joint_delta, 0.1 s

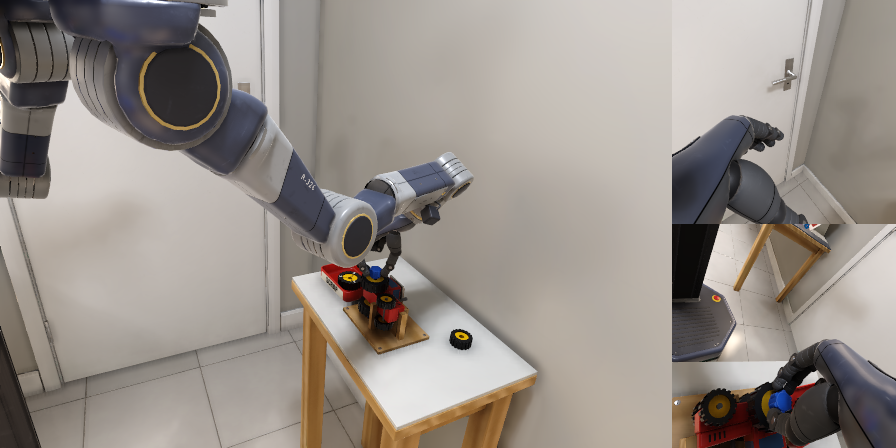R joints -1 52 -4 36 35 -107 -119, 528 -108 128, 0 0 -100, -58 81 0, 21, tips 15 29 124, 23 64 125, 7 66 125, -10 40 66, -21 39 59. L joints 100 40 -21 132 68 -109 49, 307 421 434, 55 -35 -76, -58 -81 -5, 96, tips 15 12 123, 21 -106 124, 4 -106 125, -13 -107 122, -28 -104 102. Torso joints 607. Base. Camera -68 -589 579, 64 64 -42, 73 -68 5

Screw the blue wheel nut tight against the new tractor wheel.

R500500500500499501501479t502520494i499489497m499490497r500500497l501500497 L500500500500500500500500 B500500500
